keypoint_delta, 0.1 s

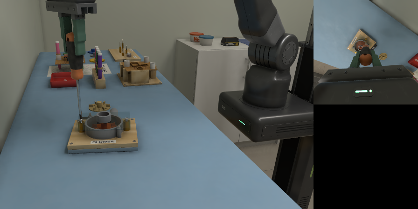R -173 128 614, 1 100 0, -76 1 65, 31. Base. Camera 1172, 1 38 92, 100 -3 0

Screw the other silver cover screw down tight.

R500503500491500506507500495 B500500500
